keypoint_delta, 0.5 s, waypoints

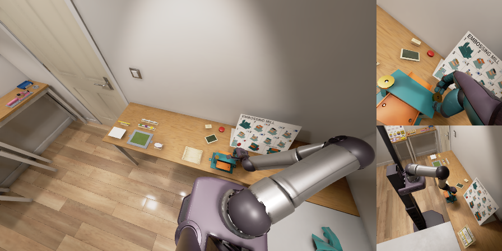R 332 885 321, -3 100 1, 25 0 97, 21, tips 13 27 125, 23 62 124, 6 64 125, -10 43 56, -22 42 51. Base. Camera 1821, 0 83 55, 100 0 0

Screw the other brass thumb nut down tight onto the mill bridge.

R498500498491500539521500462t505517496i500500500m500495498r500500500l500500500 B500500500
